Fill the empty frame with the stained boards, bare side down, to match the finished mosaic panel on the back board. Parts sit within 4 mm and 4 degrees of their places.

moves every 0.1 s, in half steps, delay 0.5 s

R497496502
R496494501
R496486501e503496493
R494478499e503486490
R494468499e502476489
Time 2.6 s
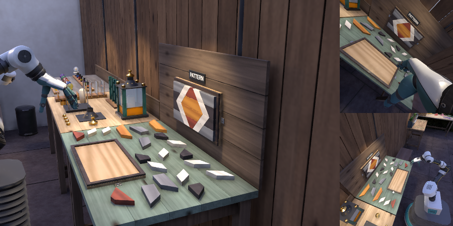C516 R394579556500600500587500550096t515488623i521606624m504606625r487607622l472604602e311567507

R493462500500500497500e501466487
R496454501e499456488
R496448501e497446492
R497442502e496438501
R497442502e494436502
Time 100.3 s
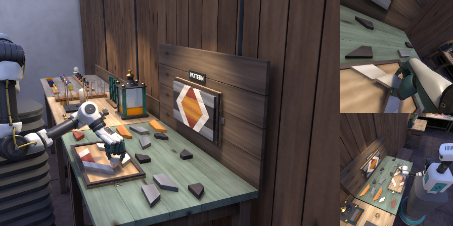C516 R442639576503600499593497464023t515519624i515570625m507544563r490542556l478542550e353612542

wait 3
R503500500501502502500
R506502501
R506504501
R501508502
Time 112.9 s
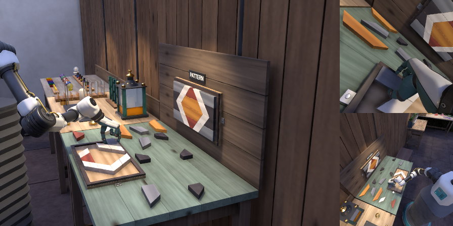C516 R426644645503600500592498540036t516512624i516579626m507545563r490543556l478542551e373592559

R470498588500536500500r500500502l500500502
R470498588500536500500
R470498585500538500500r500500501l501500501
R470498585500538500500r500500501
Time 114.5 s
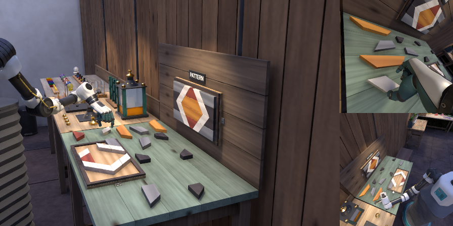C516 R408643700502600499591497459040t515510624i515584626m507544574r490540566l479539560e343596642

hold
R500496497
hold
hold
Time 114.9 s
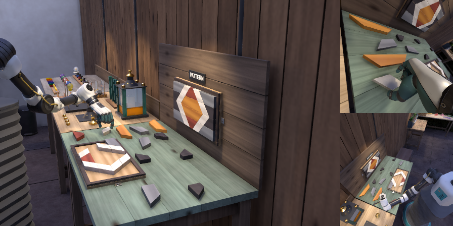C516 R407644701502600499591497458040t515510624i515584626m507544574r490540566l479539560e343596642

hold
R496514498t500505500i500496500
R495530496502500499500
R496528495i500495500
R498512497t499504500i500495500
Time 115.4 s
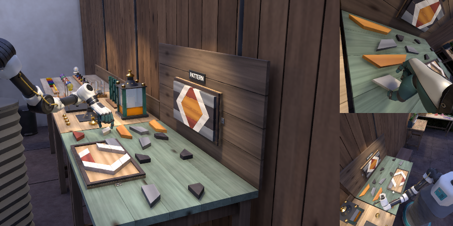C516 R408644701502600499591497458040t515510624i515584626m507544574r490540566l479539560e343596642

Ri500495500
Rt500504500i500494500
Rt500504500i500494500
R497496500t500504500i500494500
Rt501500500i500497500
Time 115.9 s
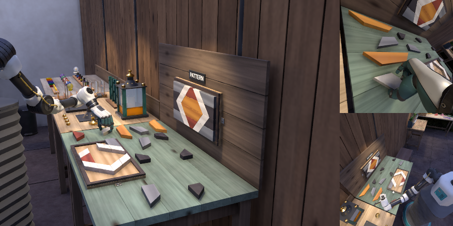C516 R408649701503600499591497458033t515514624i515579626m507544574r490540566l479539560e343597642

Rt501507499i501492498m500500499r500500499l500500499
Rt501516497i502485496m500500497r500500497l501500497
R497494500t501523495i503479494
R497488500t501522495m500500497r500500497l501501497
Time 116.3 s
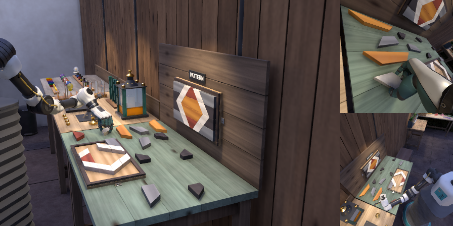C516 R408649701503600499591497458026t515518624i515573626m507544574r490540566l479539560e343597641

R497478500t502523495i503479494m500500497r500500497l501500497
R496466498t502522495m500500497r500500497l500500498
R498456497m500500497r500500497l500500498
R499452491
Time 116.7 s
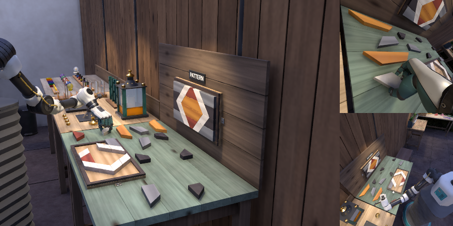C516 R408649701503600499591497458024t515519624i515570625m507544572r490540564l479539558e343597642

R498456484m500500497r500501497l500501498
R496472464
R496488444m500500497l500501498
R495496417500498500500m500500497r499501498
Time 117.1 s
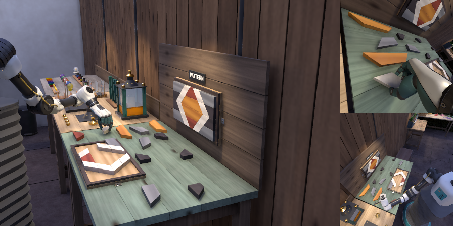C516 R407645701503600500591497458023t515519624i515570625m507544569r490540561l479539555e343597641

R496498399
R497498389500498500500
R495498387500498500500m500501499r500502499l500501499
R494496389498496501500
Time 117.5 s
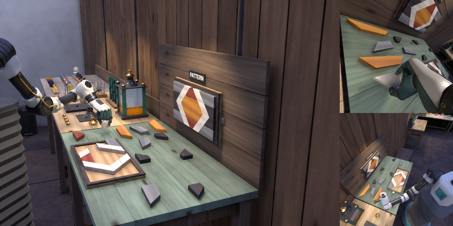C516 R407638696503600500591497458023t515519624i515570625m507544566r490541558l479540553e342601636

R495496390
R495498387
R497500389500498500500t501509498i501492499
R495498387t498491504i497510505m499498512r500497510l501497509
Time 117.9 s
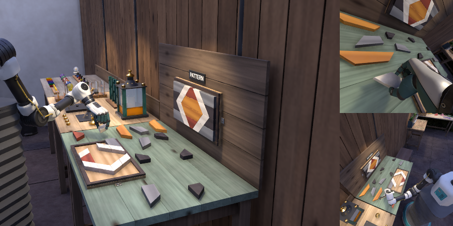C516 R407638677503600500591497459023t515519624i515570625m507544563r490542556l478541551e341610617

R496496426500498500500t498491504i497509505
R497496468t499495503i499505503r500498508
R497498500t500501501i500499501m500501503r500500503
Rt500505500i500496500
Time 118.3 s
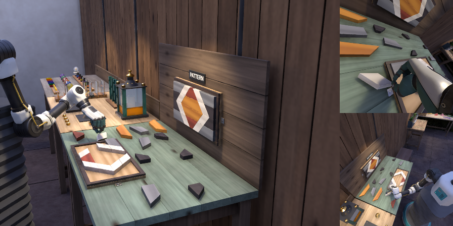C516 R407639654502600500592498461000t517539620i518551620m507545562r490543556l478542551e344613594

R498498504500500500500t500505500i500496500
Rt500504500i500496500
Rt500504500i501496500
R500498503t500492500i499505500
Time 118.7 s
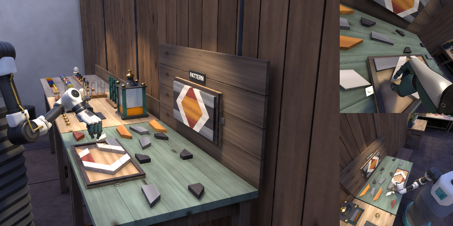C516 R406638641502600501593498462004t515532624i516559625m506543574r490540565l479539559e346612582

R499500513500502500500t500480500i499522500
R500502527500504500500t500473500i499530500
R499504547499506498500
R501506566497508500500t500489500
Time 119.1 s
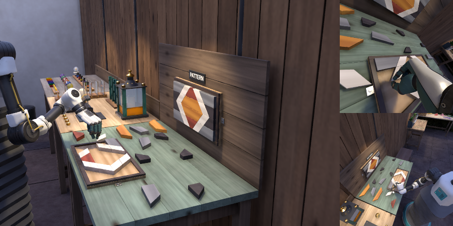C516 R406639642502600501593498462000t515537624i516554626m506544574r490540566l479539560e346612582

R501502583498510501500
R501500590498510501500
R501500588499510498500
R500502576499510498500
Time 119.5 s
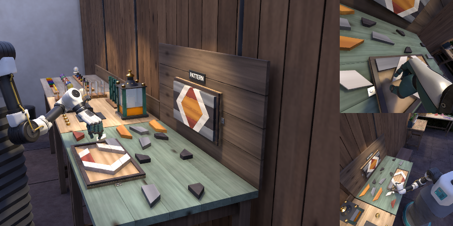C516 R406639645502600501592498460029t515517624i515578626m506544575r490540566l479539560e345613588

R501504556500508500500
R500504537
R498502518500502500500
hold
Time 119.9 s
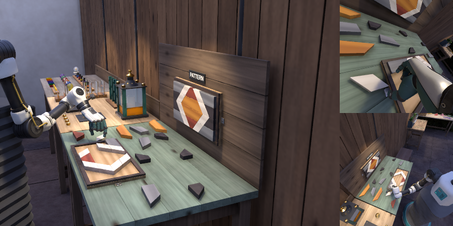C516 R407640661502600499589498455039t515510624i515584625m506544575r490540566l479539560e342612609

hold
hold
hold
R499502498t500502500i500499500
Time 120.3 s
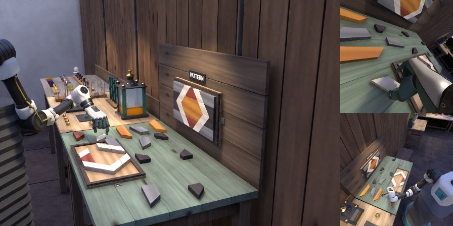C516 R407642671502600498587497451039t515509624i515584625m506544575r490540566l479539560e342609618

R499524496502502499500t500506500i500495500
R498546494503504498500
R496540495i500495500
R497518500t500503500i500495500
Rt500503500i500495500
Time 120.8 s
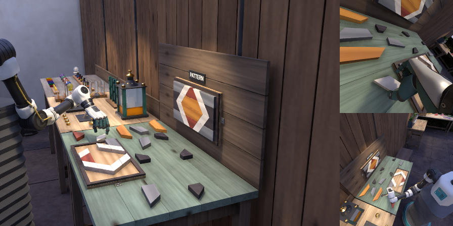C516 R407642672502600498587497450039t515510624i515584625m506544575r490540566l479539560e342609618

Rt500504500i499495500
Rt500504500i499495500
R499498498t500504500i500495500
Rt500501500i500498500
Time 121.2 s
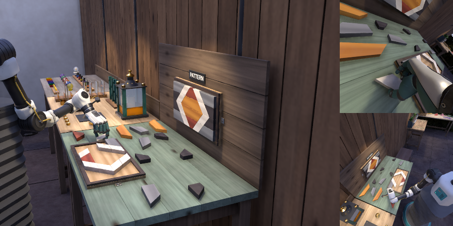C516 R407649671503600499586497449031t515515625i515578626m506544575r490540566l479539560e341610617

R499496498t500509498i501491498m500500498r500500499l500500499
R497490500t501517496i502483496m500500497r500500497l500500497
R497480500t502522495i503479494m500500497l501500497
R497466500m500500497r500500497
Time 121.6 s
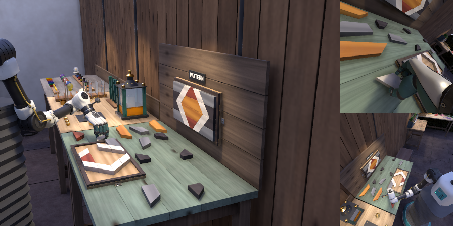C516 R408649671503600500586497449025t515518625i515573626m506544574r490540566l479539560e341610617

R497454500t502522495i503478494m500500497r500500497l501501497
R497452492m500500497
R497456482500498500500m500500497r500500497l500500498
R498472462500496500500m500500497r500500497l500500498
R498486442500494500500
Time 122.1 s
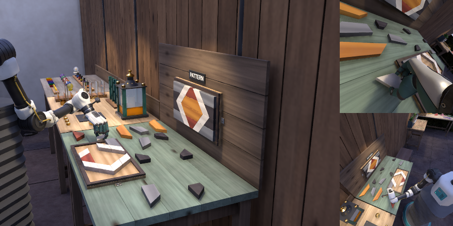C516 R407647671503600500586497449023t515520624i515571625m506544571r490540563l479539557e342610617

R497496414500490500500m500500497r500501498l500501498
R496498395500488500500
R496498382499488498500
R496498382499488498500m500501498r499501499l500501499
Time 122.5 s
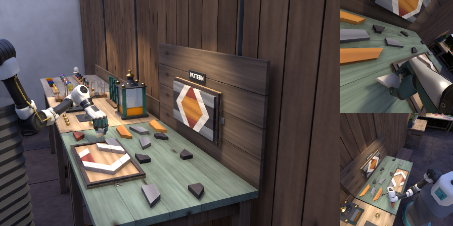C516 R407639669503600500586497449023t515520624i516571625m506544567r490540560l479539554e343610614

R496498392500490500500
R495498407498490501500
R495500432498492501500t503523495r500501499
R496502454
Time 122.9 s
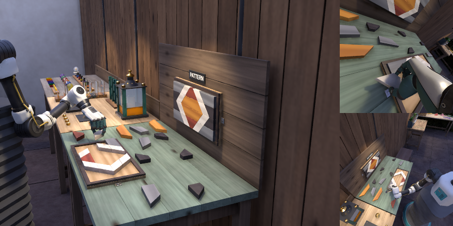C516 R407639652503600500589498455023t515520624i516571625m506544564r490541558l479540552e345613592

R499500478
R498500494
hold
hold
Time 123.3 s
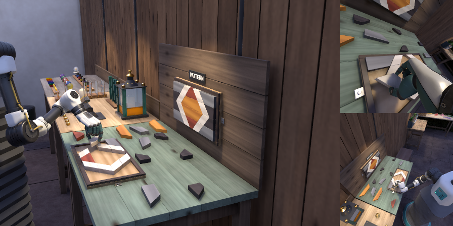C516 R407639631503600500593497462023t515520624i516571625m506545562r490542557l478541551e351607566

R500496503
R500498503498498501500
R499498506
R497502507497498500500
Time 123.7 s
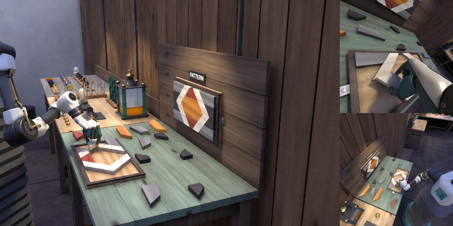C516 R407639626503600500593497463023t516520624i516571625m506545562r490542556l478541551e353604561

R496504505
R497510502
R498518501
R498524501
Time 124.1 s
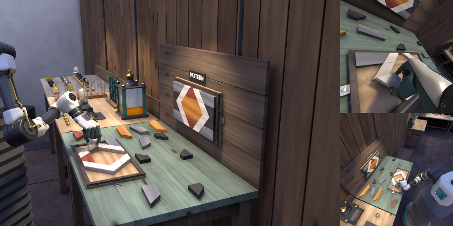C516 R407639626502600499593498464023t516520624i516571625m506545562r490542556l478541551e353604561

R498524501
R498518501
R498510501
R498504501
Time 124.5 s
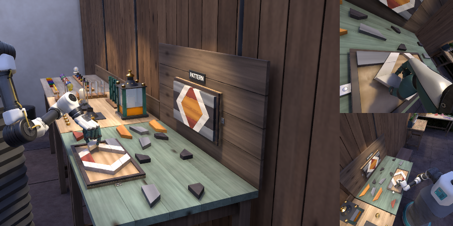C516 R406641627503600498593497464023t516520624i516571625m506545562r490542556l478541551e351606562

hold
R500500503
hold
hold
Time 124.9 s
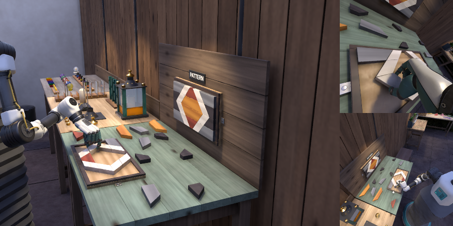C516 R406646626503600498593497464023t516520624i516571625m506545562r490542556l478541551e349606563

R498498501t501517496i501484496
Rt500506499i500494499
Rt500499500i500501500
R500494503t500497500i501503500
R502484503500498500500t500495500i501505500
R507472507500496500500t500487500i501514500m500499505r500499502l500500503
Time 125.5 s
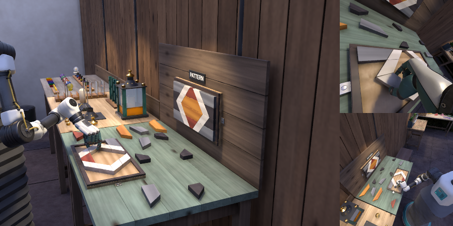C516 R406646626503600499593497464023t516520624i515571625m506545562r490542556l478541551e349606563

R523466515500492500500t500490500i500512500m500499506r500498506l500499503
R542468524500488500500i499507500m500501507r500500505l501498506
R568478537500480500500m500500506r500499503
R587490546500474500500t499500500m500500505r500500502l500500503
R599496552500472500500m500499504r500500502l500500502
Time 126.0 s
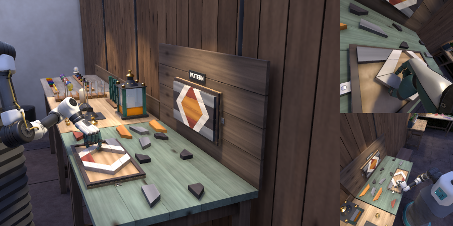C516 R407645627502600499594497465030t515516624i516576625m506545563r490542556l478541551e351605562

R603496554500470500500t500501500r500500502l500500502
R606496555502468499500r500500502
R606496555502468499500r500500502
R606496555502468499500r500500502
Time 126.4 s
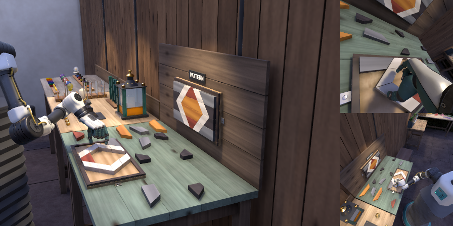C516 R417640632502600499597497475043t515507624i515586626m506544571r490541562l479539557e365600564

R603498554502470499500
R598502550502472499500
R584508545502474499500
R562516534502480499500
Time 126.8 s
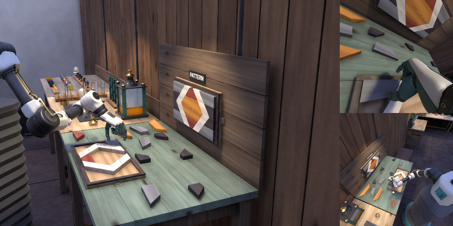C516 R438640642502600499600498496042t515508624i515586626m506543574r490541565l478539559e377595572

R541520522500486497500
R519514513500492497500
hold
hold
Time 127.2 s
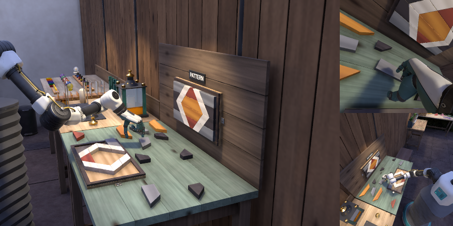C516 R458640652501600500599499515042t515508624i515586626m506543574r490541566l478539559e383593586

R496498498
hold
R499508498t500504500i500496500
R498524497502502499500
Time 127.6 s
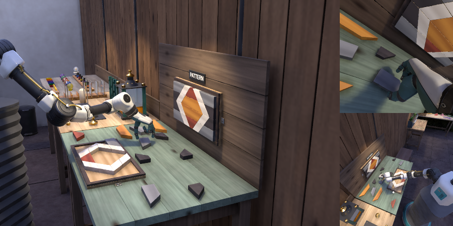C516 R466644656502600501597498524042t515508624i515586626m506543574r490541566l478539559e383593593

R498530497t500504500i500496500
R498520497t500504500i500495500
Ri500495500
R497498500t500503500i500495500
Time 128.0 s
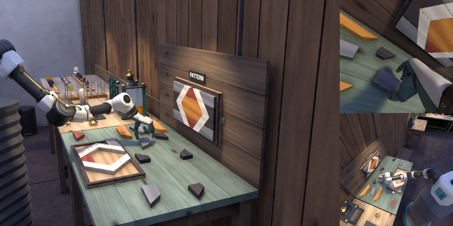C516 R466644656502600501597497524042t515508624i515586626m506543574r490541566l478539559e383593593

Rt500504500i500494500
Rt500504500i500494500
Ri500496500
Rt501512499i502488498m500500497r500500498l501500498
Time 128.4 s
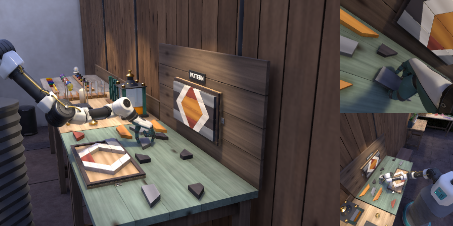C516 R466649656503600502597497523034t515513624i515580626m506543574r490541566l478539559e381594594

R497492500t502520496i503481495r500500497
R497484500t502522496i503479495m500500497l501500497
R497472500t502524495i502478494m500500497r500500497
R497460500m500500497r500500497l500500498
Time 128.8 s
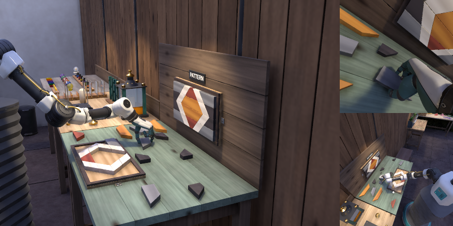C516 R466649656503600502597497523030t515514625i515576626m506543574r490541566l478539559e381595594

R494452499m500500497r500500497l500500498
R489450495m500500497r500500497l500500498
R473462490500498500500
R454478484500496500500m500500497r500501497l500501498
R429494477498494501500
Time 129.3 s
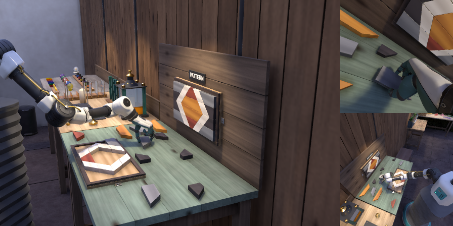C516 R466646656503600502597497523028t515516624i516574625m506544570r490541562l479539556e382594592

R409496469498494501500
R393498464500494500500m500501498r500501498l500501498
R388496460500492500500
R388498460501492502500
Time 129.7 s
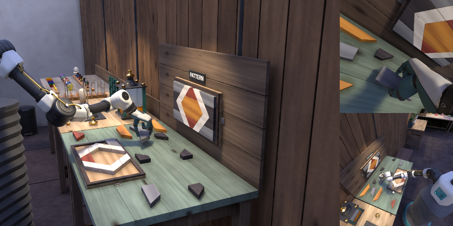C516 R463639654503600502597496524028t515516624i515574625m506544566r490540559l479540554e384592584

R388498465501492502500
R388500465500492503500
R388498465498492501500
R387498463498492501500
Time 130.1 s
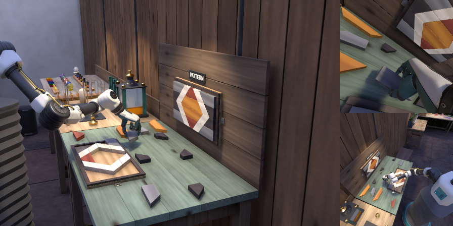C516 R445639648503600501596496528029t515516624i515574625m506544564r490542557l478541551e381589566

R385500464500492500500
R392500467500494500500
R402502470500494500500
R421502476498494501500
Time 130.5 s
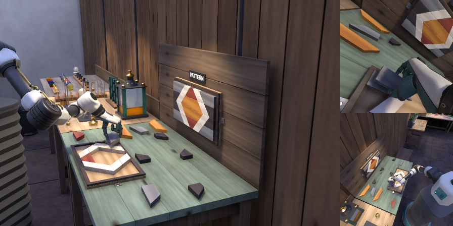C516 R423638640503600502594497533029t515516624i515574625m506545563r490542556l478541551e378583551

R442504485
R465502493
hold
hold
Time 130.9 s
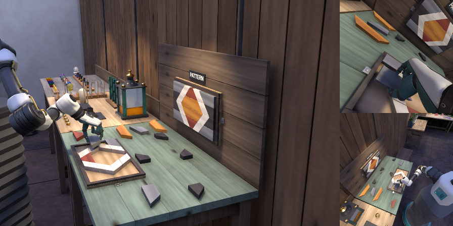C516 R402638633503600502593496537029t515516624i515574625m506545563r490542556l478541551e360589542

R500498503
hold
hold
hold
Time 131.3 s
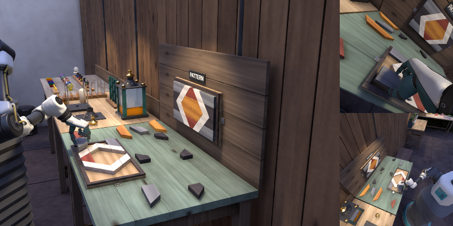C516 R392639629503600502592497539029t515516624i515574625m506545563r490542556l478541551e347594541

R496498505
R496500508
hold
hold
